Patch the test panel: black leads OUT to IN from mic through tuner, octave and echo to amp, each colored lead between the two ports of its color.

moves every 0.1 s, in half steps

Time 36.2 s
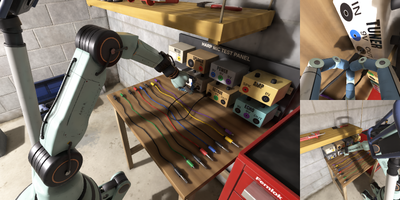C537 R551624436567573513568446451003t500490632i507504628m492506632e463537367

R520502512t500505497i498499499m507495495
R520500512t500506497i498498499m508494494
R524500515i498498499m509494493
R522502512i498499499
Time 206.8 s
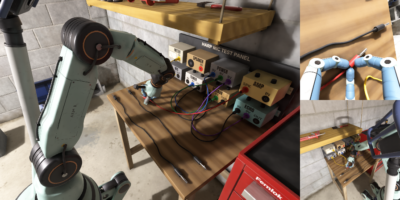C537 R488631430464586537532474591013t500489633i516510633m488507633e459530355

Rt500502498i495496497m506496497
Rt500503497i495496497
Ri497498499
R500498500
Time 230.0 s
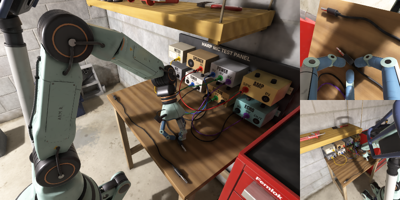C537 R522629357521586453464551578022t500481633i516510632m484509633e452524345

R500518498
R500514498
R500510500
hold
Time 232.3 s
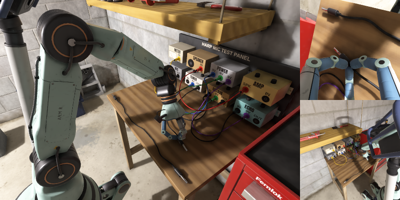C537 R522627358522586454463551578006t500487630i509504632m491504632e451523345

R492446539500468502500i492497495
R489442559498450502500t500502499i492497495m508497495
R487444577496434501500t500502499
R485448589494424499500t500503499i490496494m510496494
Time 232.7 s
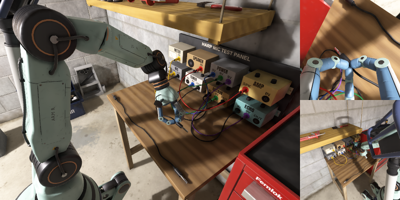C537 R520614370536585462438552559004t500489629i509503633m491503633e443520340

R486452595494420499500t500503499i489496493m511497493
R490456596492418498500m511497493
R496462595493420497500i488496492
R500468596491418494500m512497492
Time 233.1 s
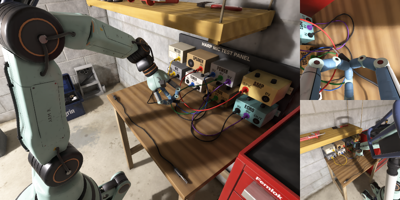C537 R518604392554583486418556509002t500491629i509502633m491502633e439518335

R502474594489420492500
R507482591487422491500t500502499m512497492
R511492588488428489500
R517504583488440489500
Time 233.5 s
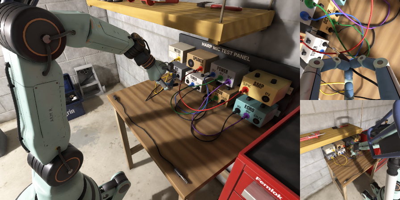C537 R519600413561578512432559458002t500491629i509502633m491502633e440519336

R522518576487454491500
R528530567493472495500t500502500
R529538559496484497500
R529542552
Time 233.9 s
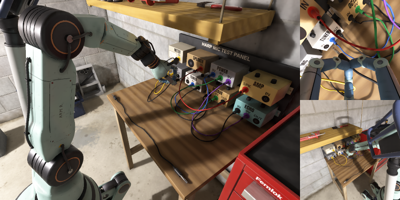C537 R525605428560577521447558438002t500491629i509502633m491502633e446522347

R527546550
R521546549i489497493m511497493
R518544546502500498500
R512542545t500501500i490498494m510498494
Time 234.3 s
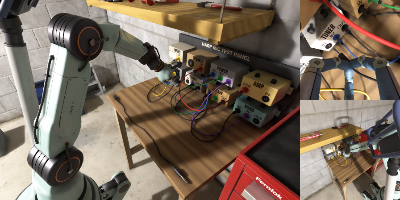C537 R530615439560577521448559438002t500491630i509502633m491502633e453528358

R508540542
R505534538
R503526529i490497494
R500516520
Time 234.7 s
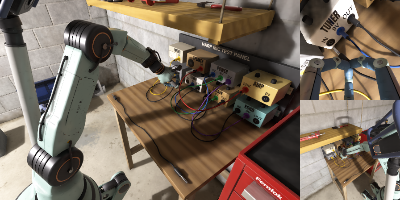C537 R531623448561576522448559438002t500491630i509502634m491502634e457534366

R500510512
R501504504
hold
hold
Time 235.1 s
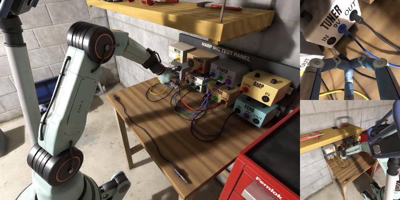C537 R531624449561576522448559439002t500491630i508502634m491502634e457535368

R500500500
R502500500500502500500
R504500503500508500500
R507500505500514500500
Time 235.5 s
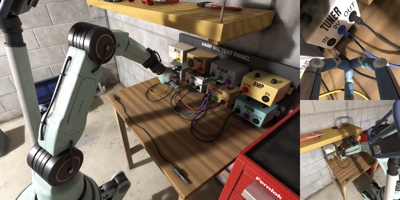C537 R531624449561576520445559441002t500491630i508502634m491502634e457535369

R513500507500516500500
R515500507500514500500
R515500509
R515502509
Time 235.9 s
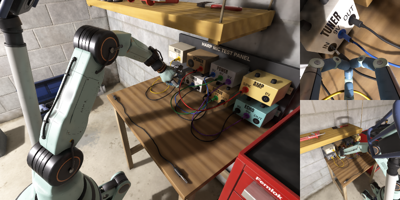C537 R535624451563577515441559445002t500491630i508502634m491502634e459538372

R515500509
R515500509500500498500
R516500511
R518500512
